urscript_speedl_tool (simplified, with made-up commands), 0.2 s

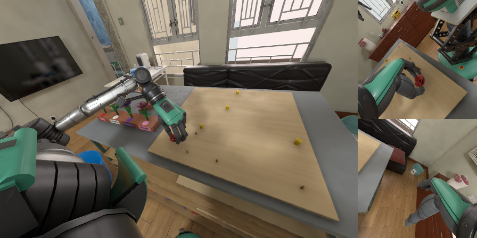R 498 81 -42, 0 100 0, 70 0 72, 96, tips 15 -12 123, 21 106 124, 4 106 125, -13 107 122, -28 104 102. L -67 314 293, 2 100 -1, -71 2 70, 32, tips 15 -23 125, 24 -70 125, 6 -69 125, -10 -41 62, -21 -40 56. Base. Head 45 30. Camera 1215, -10 62 78, 99 16 0

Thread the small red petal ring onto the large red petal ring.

right: speedl(in_tool([0.000, 0.000, 0.000, 0.00, 0.00, 0.00]), a=5)
right: rq_move(0)
right: set_thumb([0.000, 0.000, 0.000])
right: set_index([0.000, 0.000, 0.000])
right: set_middle([0.000, 0.000, 0.000])
right: set_ring([0.000, 0.000, 0.000])
right: set_little([0.000, 0.000, 0.000])
left: speedl(in_tool([0.012, 0.060, -0.048, 0.00, 0.00, -0.20]), a=5)
left: rq_move(209)
left: set_thumb([0.000, 0.000, 0.000])
left: set_index([0.000, 0.000, 0.000])
left: set_middle([0.000, 0.000, 0.000])
left: set_ring([0.000, 0.000, 0.000])
left: set_little([0.000, 0.000, 0.000])
set_base([0.000, 0.000, 0.00])
set_head([0.00, 0.00])
